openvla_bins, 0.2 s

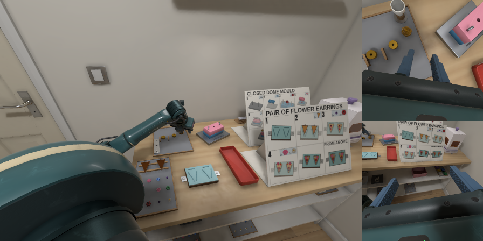R 433 204 -34, 15 -19 97, 92 -32 -20, 110. L 23 51 677, 21 44 88, 93 19 -31, 36. Base. Head 44 31. Camera 1285, 0 -86 -51

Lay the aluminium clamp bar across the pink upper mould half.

128 128 128 128 128 128 255 100 139 121 127 103 114 84 128 128 128 128 128
